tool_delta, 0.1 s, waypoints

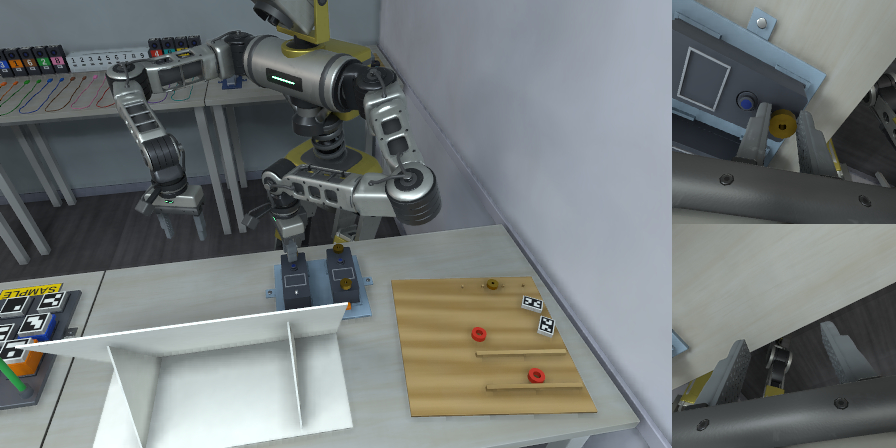R -358 640 761, 0 100 0, -99 0 12, 68. L -125 697 753, 0 100 0, -39 0 92, 25. Base. Camera 772, -2 63 77, 100 2 0

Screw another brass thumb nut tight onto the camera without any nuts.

R500500501500500500500 L500502502500500559486 B500500500
